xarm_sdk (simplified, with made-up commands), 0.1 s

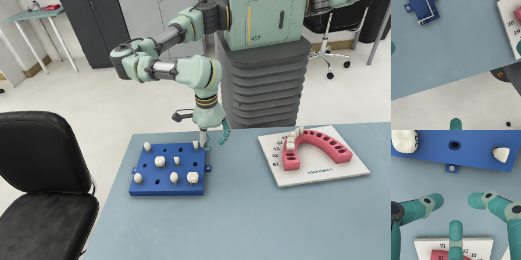R 466 -278 118, 0 1 -100, -85 53 0, 34, tips 0 -25 146, 22 12 146, -22 13 146. L 576 323 291, 0 0 -100, 0 -100 0, 142, tips 0 82 147, 71 -41 147, -71 -41 147. Base. Camera 987 -313 628, -76 -1 -65, 9 99 -13
right.set_servo_cartesian([466.0, -278.1, 118.0, 179.8, 0.5, -121.8])
right.set_gripper_position(205)
right.move_thumb(0.0, -25.1, 146.1)
right.move_index(21.8, 12.2, 146.2)
right.move_middle(-21.9, 12.6, 146.1)
left.set_servo_cartesian([575.6, 323.5, 290.6, 180.0, 0.1, 0.0])
left.set_gripper_position(850)
left.move_thumb(0.0, 82.0, 146.6)
left.move_index(71.1, -41.0, 146.5)
left.move_middle(-71.1, -41.0, 146.5)
base.move(0.0, 0.0, 0.0)

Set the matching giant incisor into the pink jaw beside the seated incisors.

right.set_servo_cartesian([461.5, -343.7, 115.7, 180.1, 0.2, -124.3])
right.move_thumb(0.0, -25.2, 146.1)
right.move_index(22.0, 12.2, 146.1)
right.move_middle(-22.5, 13.2, 146.1)
left.set_servo_cartesian([575.6, 323.4, 290.5, 180.0, 0.1, 0.0])
base.move(0.1, 0.0, 0.0)
